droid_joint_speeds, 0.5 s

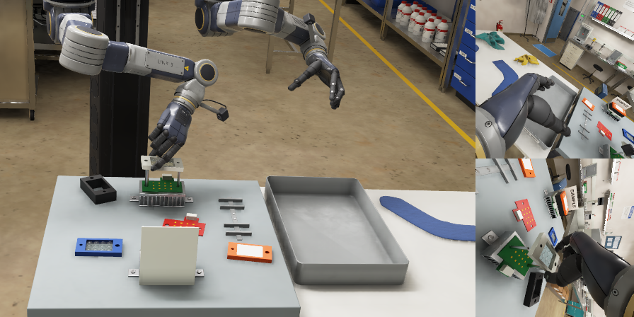R joints 6 93 -105 94 62 -116 90, 445 -111 116, -18 -56 -80, 95 -31 0, 32, tips 15 16 124, 15 80 125, 6 45 62, -10 43 56, -22 42 51. L joints -3 106 104 119 -48 -116 -58, 434 324 243, 43 -75 -50, -87 -50 0, 96, tips 15 12 123, 21 -106 124, 4 -106 125, -13 -107 122, -28 -104 102. Torso joints 591. Base. Camera 1785 -678 815, -78 46 -42, 47 88 10

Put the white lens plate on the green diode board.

[-0.12, 0.11, -0.12, -0.05, 0.23, 0.04, 0.17, 0.83, 0.000, 0.000, 0.000, 0.000, 0.000, 0.000, 0.000, 0.000, 0.000, 0.000, 0.000, 0.000, 0.000, 0.000, 0.000, 0.00, 0.01, -0.02, 0.00, -0.01, 0.00, 0.01, 0.00, 0.000, 0.000, 0.000, 0.000, 0.000, 0.000, 0.000, 0.000, 0.000, 0.000, 0.000, 0.000, 0.000, 0.000, 0.000, -0.005, 0.000, 0.000, 0.000]
